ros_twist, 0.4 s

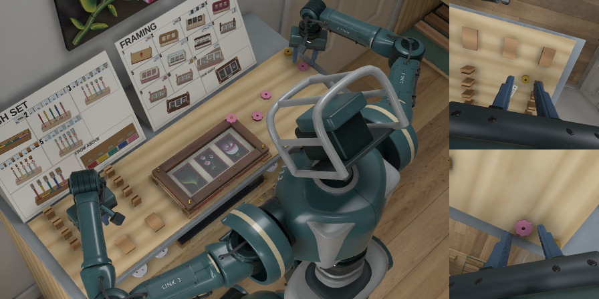R 488 -449 46, -1 1 -100, 76 65 0, 46. L 398 403 130, 0 0 -100, 0 100 0, 35. Base. Camera -326 693 1588, 39 -39 -83, -67 -74 3

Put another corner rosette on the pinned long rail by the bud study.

right_twist: {linear: {x: 0.000, y: -0.001, z: -0.061}, angular: {x: 0.00, y: 0.00, z: 0.00}}
right_gripper: {position: 0.046}
left_twist: {linear: {x: 0.000, y: 0.000, z: 0.000}, angular: {x: 0.00, y: 0.00, z: 0.00}}
left_gripper: {position: 0.035}
cmd_vel: {linear: {x: 0.000, y: 0.000}, angular: {z: 0.000}}
